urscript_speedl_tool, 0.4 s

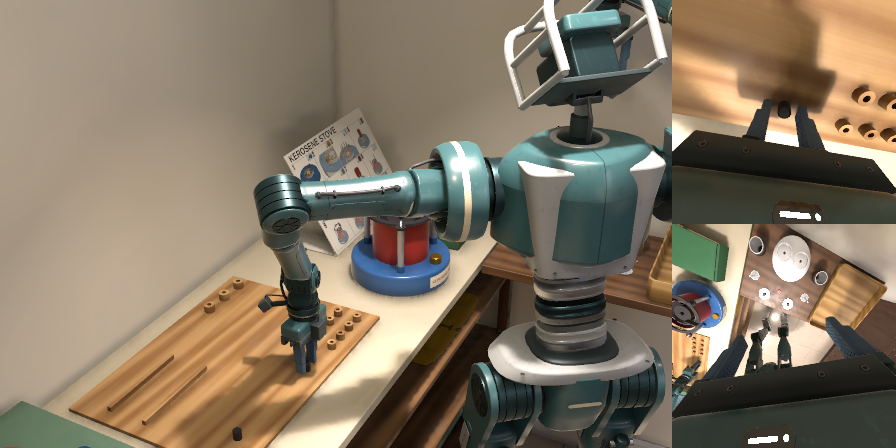R 593 584 1891, 0 100 0, 99 0 12, 110. L -96 1071 1433, -1 100 -1, 49 1 87, 34. Base. Camera 1101, -1 46 89, 100 3 0

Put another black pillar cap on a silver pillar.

speedl(in_tool([0.000, 0.000, 0.000, 0.00, 0.00, 0.00]), a=5) # right
rq_move(0) # right
speedl(in_tool([0.000, 0.001, 0.005, 0.00, 0.00, 0.00]), a=5) # left
rq_move(176) # left
set_base([0.000, 0.000, 0.000])
